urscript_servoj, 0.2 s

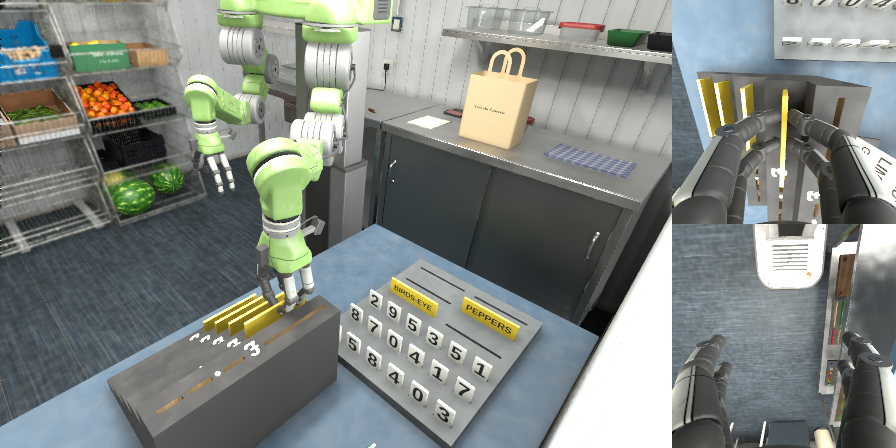R joints -33 -58 96 80 105 165 47, 314 -48 162, 0 0 -100, 0 100 0, 126, tips 18 -74 147, 18 74 147, -18 74 147, -18 -74 147. L joints 39 23 66 20 52 -139 -75, 497 537 190, -1 2 -100, -2 100 2, 3, tips 18 10 147, 18 -10 147, -18 -10 146, -18 9 147. Torso joints 763. Base. Camera 819 969 678, -61 -60 -52, -72 70 4
servoj([-0.5681, -1.0107, 1.6756, 1.4037, 1.8287, 2.8790, 0.8261]) # right
rq_move(0) # right
set_thumb([0.018, -0.074, 0.147]) # right
set_index([0.018, 0.074, 0.147]) # right
set_middle([-0.018, 0.074, 0.147]) # right
set_ring([-0.018, -0.074, 0.147]) # right
servoj([0.6760, 0.3985, 1.1562, 0.3456, 0.9147, -2.4284, -1.3051]) # left
rq_move(248) # left
set_thumb([0.018, 0.010, 0.147]) # left
set_index([0.018, -0.010, 0.147]) # left
set_middle([-0.018, -0.010, 0.146]) # left
set_ring([-0.018, 0.009, 0.147]) # left
set_torso([0.763])
set_base([0.000, 0.000, 0.0000])

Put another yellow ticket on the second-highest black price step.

servoj([0.6755, 0.3976, 1.1562, 0.3459, 0.9142, -2.4284, -1.3048]) # left
rq_move(242) # left
set_thumb([0.018, 0.011, 0.146]) # left
set_index([0.018, -0.011, 0.146]) # left
set_middle([-0.018, -0.011, 0.146]) # left
set_ring([-0.018, 0.011, 0.146]) # left
set_base([0.000, 0.000, -0.0001])
